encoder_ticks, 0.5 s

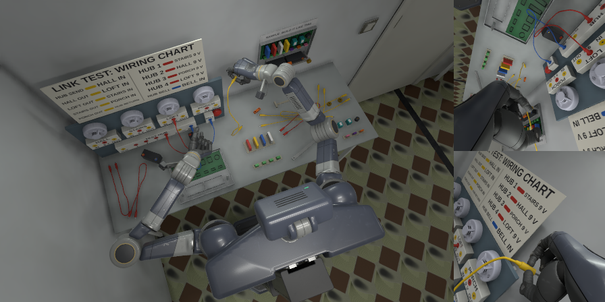R joints 21 84 -43 67 70 -65 -9, 674 -49 481, 35 31 -88, 65 60 47, 0, tips 18 34 106, 19 55 108, 7 45 62, -10 43 56, -22 42 50. L joints 74 105 -74 121 93 -44 -139, 507 156 437, 91 -40 0, 11 24 97, 17, tips 15 -25 124, 15 -70 125, 6 -44 74, -9 -40 66, -22 -39 60. Torso joints 690. Base. Camera 11 177 1474, 35 -9 -93, -32 -95 -3
2288,3007,1563,2807,2849,1310,1946,0,18,34,106,19,55,108,7,45,62,-10,43,56,-22,42,50,2885,3239,1205,3423,3102,1550,467,17,15,-25,124,15,-70,125,6,-44,74,-9,-40,66,-22,-39,60,690,0,0,2048

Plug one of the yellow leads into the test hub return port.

2115,3105,1467,2622,2922,1092,1868,1,19,46,101,22,41,97,7,45,62,-11,43,55,-21,41,51,2661,3199,1272,3492,2889,1364,764,17,15,-25,124,15,-70,126,6,-44,73,-9,-41,66,-22,-39,60,690,0,0,2048
